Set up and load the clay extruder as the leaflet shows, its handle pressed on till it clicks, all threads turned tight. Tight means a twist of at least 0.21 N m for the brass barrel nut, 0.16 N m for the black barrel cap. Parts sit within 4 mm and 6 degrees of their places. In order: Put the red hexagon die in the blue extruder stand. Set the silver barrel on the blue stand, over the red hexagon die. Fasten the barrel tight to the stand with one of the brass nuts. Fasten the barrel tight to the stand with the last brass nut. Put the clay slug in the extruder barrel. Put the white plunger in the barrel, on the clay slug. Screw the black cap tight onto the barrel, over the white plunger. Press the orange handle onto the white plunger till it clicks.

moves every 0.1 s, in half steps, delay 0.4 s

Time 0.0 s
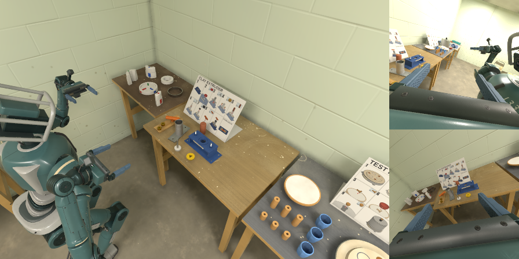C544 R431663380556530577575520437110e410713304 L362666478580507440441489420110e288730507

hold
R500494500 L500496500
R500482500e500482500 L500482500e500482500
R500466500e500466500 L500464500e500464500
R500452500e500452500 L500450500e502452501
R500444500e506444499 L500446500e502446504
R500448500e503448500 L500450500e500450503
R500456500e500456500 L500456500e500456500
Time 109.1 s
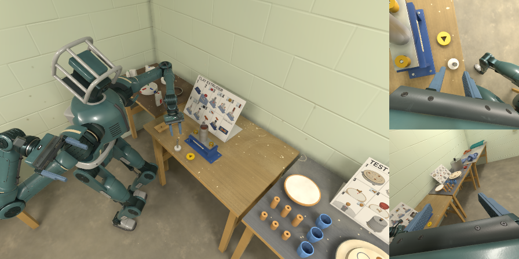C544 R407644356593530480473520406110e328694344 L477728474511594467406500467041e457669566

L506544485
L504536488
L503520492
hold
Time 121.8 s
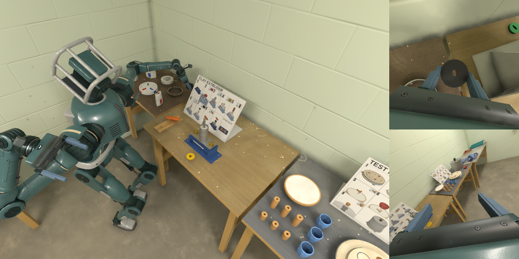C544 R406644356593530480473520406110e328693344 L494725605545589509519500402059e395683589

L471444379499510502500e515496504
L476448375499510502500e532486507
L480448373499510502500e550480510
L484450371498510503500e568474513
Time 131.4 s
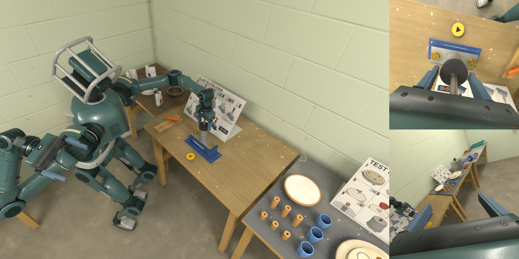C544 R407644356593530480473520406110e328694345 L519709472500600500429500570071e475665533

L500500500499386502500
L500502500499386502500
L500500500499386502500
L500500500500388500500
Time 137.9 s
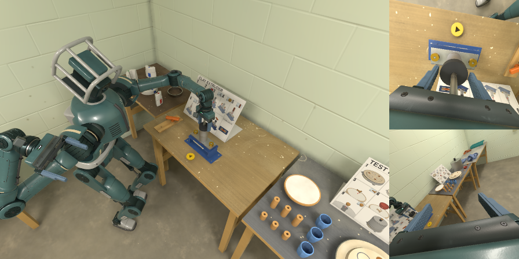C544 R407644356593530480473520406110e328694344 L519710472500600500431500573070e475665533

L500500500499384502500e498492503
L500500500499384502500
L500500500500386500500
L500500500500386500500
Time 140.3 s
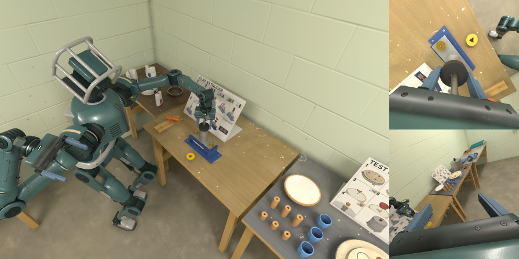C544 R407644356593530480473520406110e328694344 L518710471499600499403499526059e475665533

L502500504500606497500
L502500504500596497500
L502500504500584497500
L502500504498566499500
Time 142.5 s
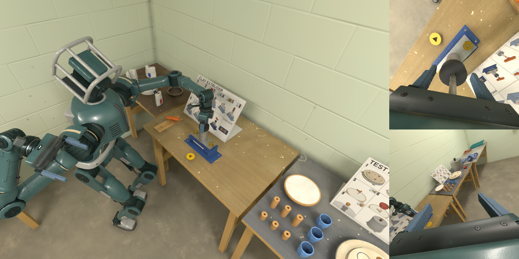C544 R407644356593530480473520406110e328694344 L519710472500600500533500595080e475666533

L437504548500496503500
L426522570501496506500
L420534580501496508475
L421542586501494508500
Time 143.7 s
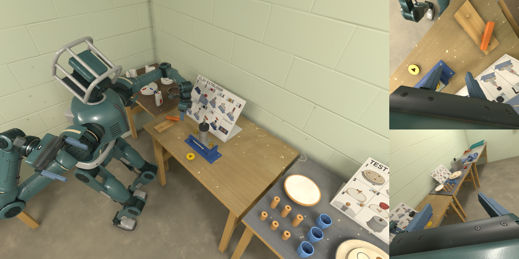C544 R407644356593530480473520406110e328694344 L486717504491600502526501597055e454671568

L471546563502498504500
L485538546
L496528532502498501500
L500516517
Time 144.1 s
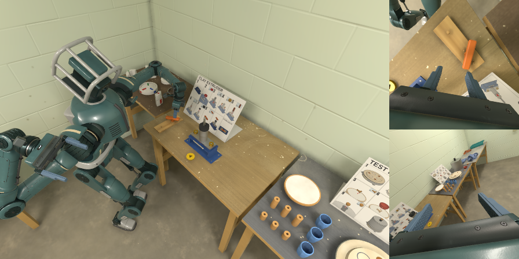C544 R407644356593530480473520406110e328694344 L474727520485599503522501598055e436675581

hold
hold
hold
L497514498
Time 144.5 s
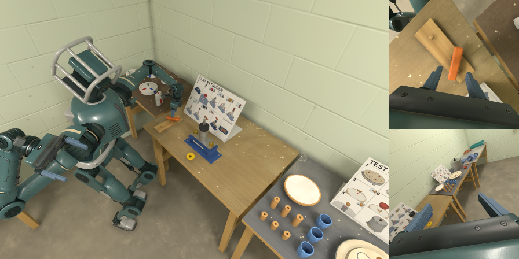C544 R407644356593530480473520406110e328694344 L469736532483599503521500598055e426675585

L492532497500502500484
L490544497
L490544500
L492540501
L494530501
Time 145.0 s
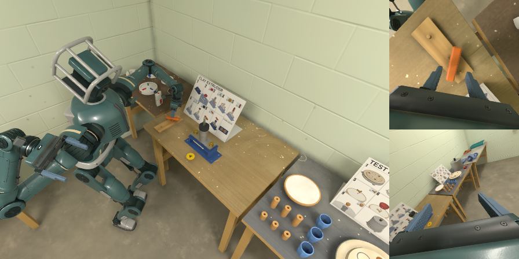C544 R407644356593530480473520406110e328694344 L469738533483599503520500598055e426676586

L497518500
hold
hold
hold
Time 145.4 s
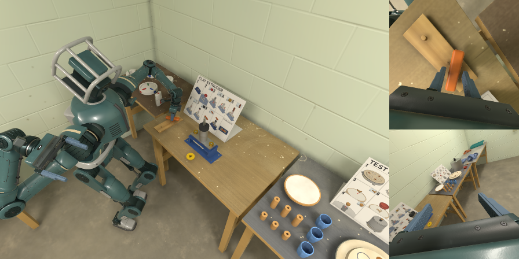C544 R407644356593530480473520406110e328694344 L466747533483598504521500598039e426677585

hold
L500498500500500500473
hold
hold
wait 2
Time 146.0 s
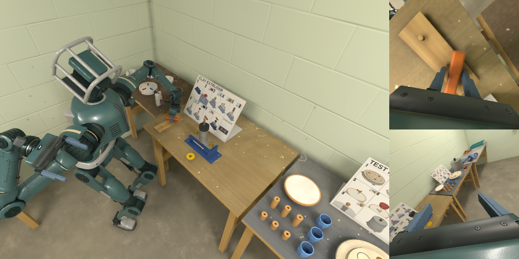C544 R407644356593530480473520406110e328694344 L466750533483599504521500598039e426677585

hold
hold
hold
L500480500
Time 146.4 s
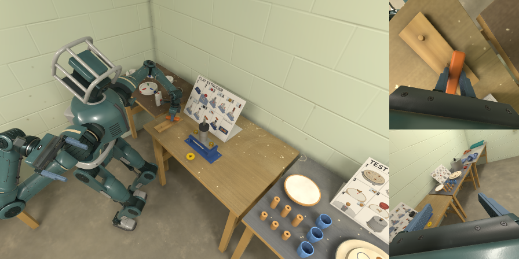C544 R407644356593530480473520406110e328694344 L466749533483599504521500598025e426677585

L501456498500496500500
L508428489501484498500
L519412477502466497500
L538402456505444494500
Re501500498 L550400440504424491500e562484474
L559404427504408491500e572476466
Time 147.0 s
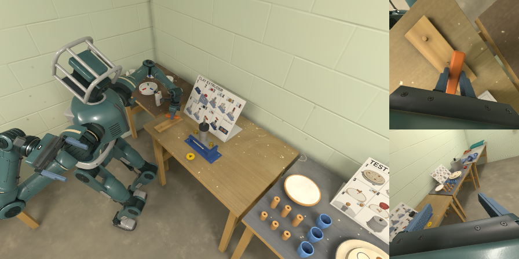C544 R407644356593530480473520406110e328694344 L466745533483599503520500598025e425676586

L563412425503400490500
L563422425502398491500
L563428425499396492500
L563432425496396492500
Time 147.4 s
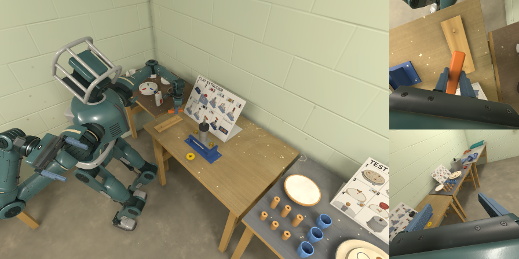C544 R407644356593530480473520406110e328694344 L473726525487599501483497599025e432674583

L563436425495396494500
L566436422491396496500e554464441
L568436418490396497500e551454431
L573436415490400497500
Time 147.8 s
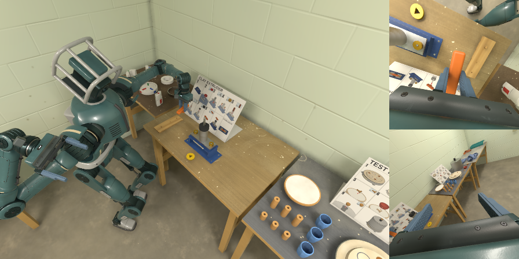C544 R407644356593530480473520406110e328694344 L486709510495600496422498562025e448669573

L574440410488408499500
L569448417488424499500
L560460430491442498500
L545480449494462498500
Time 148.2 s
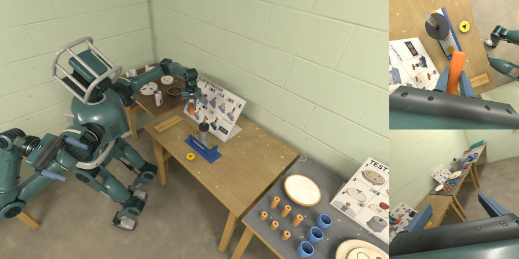C544 R407644356593530480473520406110e328694344 L502694491504599491401503484025e460661560

L531496465496478499500
L516504482
hold
hold
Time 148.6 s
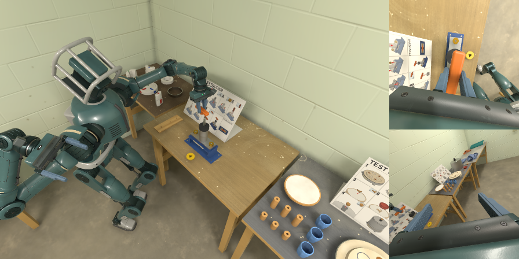C544 R407644356593530480473520406110e329693344 L514685476510599488419501441025e469654543

hold
L502512501
L502522501
L499526502
L499522502
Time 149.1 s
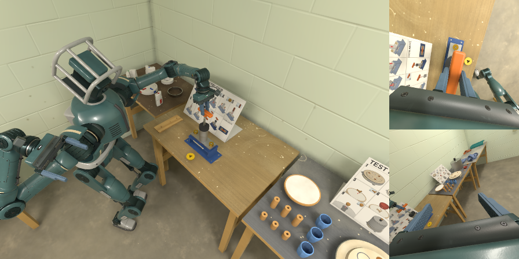C544 R407644356593530480473520406110e329694344 L519684472511599487425500434025e471653538

L500522500
L500518500
L500512500
hold
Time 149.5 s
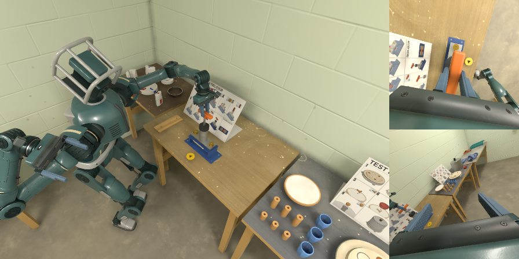C544 R407644356593530480473520406110e329694344 L519688472511599487425500434025e471655538

hold
hold
L501512498
L501520498
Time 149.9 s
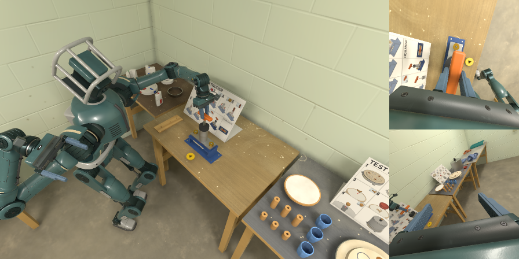C544 R407644356593530480473520406110e329694344 L519691472511599487425500434025e471657539

L504528498
L504534498
L504536498
L503532500
L503520500
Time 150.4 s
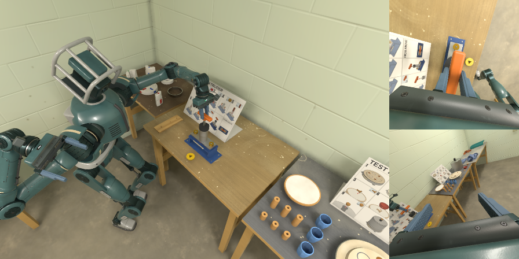C544 R406644356593529480473520406110e329694344 L518691472512598487425500434025e471657539

L503506500
L502494501
L502484501
L500482500
L500488500
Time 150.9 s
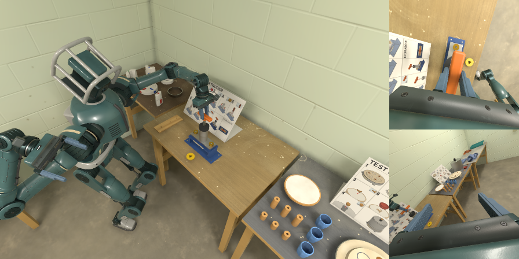C544 R406644356593529480473520406110e328694344 L518691472512598487425501434025e471657539

hold
hold
L500502500
L500510500
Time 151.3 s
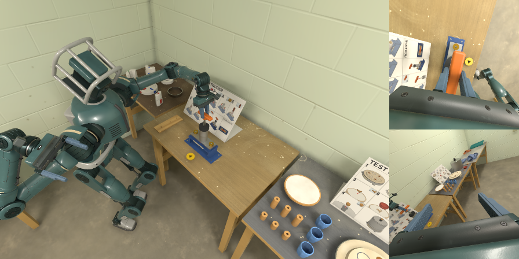C544 R407644356593530480473520406110e329694344 L519690472511599487425500434025e471656539

L500512500
hold
hold
hold
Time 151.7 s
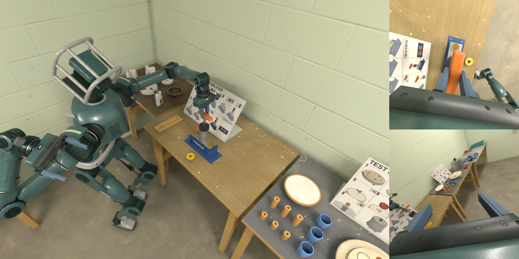C544 R407644356593530480473520406110e329693344 L519690472511599487425500434025e472656539

L502502501500500500521
hold
hold
hold
hold
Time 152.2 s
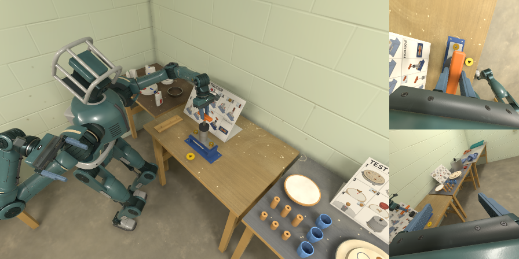C544 R407644356593530480473520406110e329693344 L519691472511599487425500434025e472657539

hold
L497488500
L495470504
L492446507499500494500
L490426510495500486500
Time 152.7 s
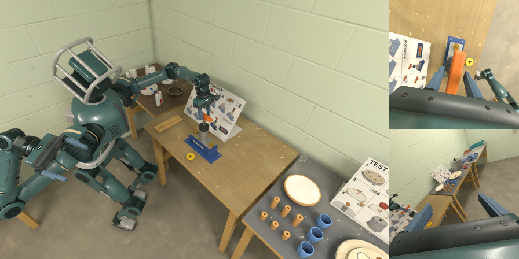C544 R407644356593530480473520406110e329694344 L519692472511599487425500434046e472657539

L482420511491500478500
L473432513490500470500
L466450509489500467500
L460464510489500467500e465490557
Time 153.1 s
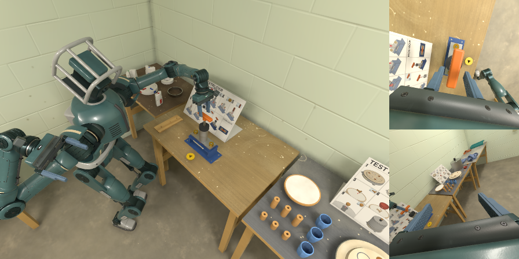C544 R407644356593530480473520406110e329694344 L518686472512598487425501434046e471655539

L457474511490500473500
L458486509493500480500
L471494506496500489500
hold
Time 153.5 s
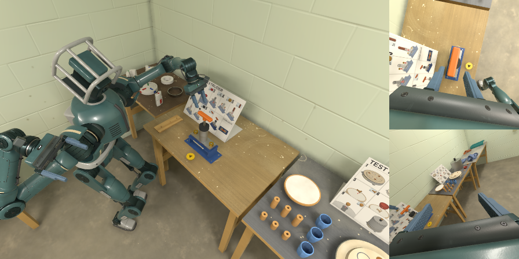C544 R407644356593530480473520406110e329694344 L512671475534592480427512433046e466651548

hold
hold
L498500499500500500500
hold
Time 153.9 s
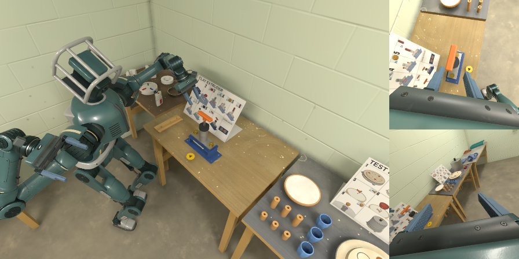C544 R407644356593530480473520406110e329694344 L505668477546586476429519432046e460650556

L500500500
hold
hold
hold
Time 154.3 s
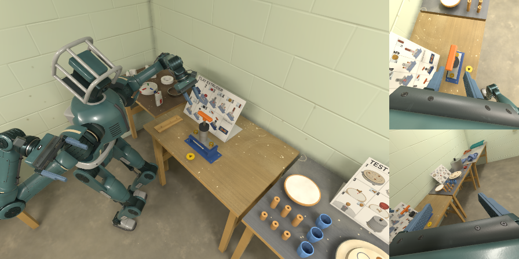C544 R407644356593530480473520406110e329694344 L504668476546586476429519432046e460650557

hold
hold
hold
hold
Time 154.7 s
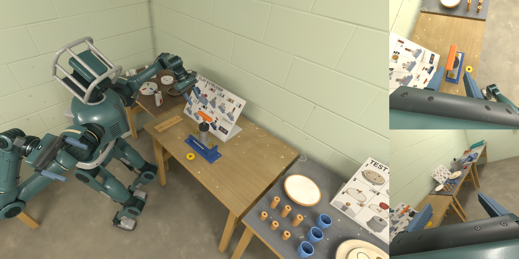C544 R407644356593530480473520406110e329694344 L505668477546586476429519432046e460650557

hold
hold
hold
hold
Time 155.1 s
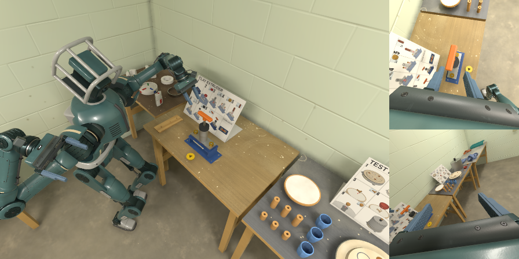C544 R407644356593530480473520406110e329694344 L505668477546586476429519432046e460650557

done
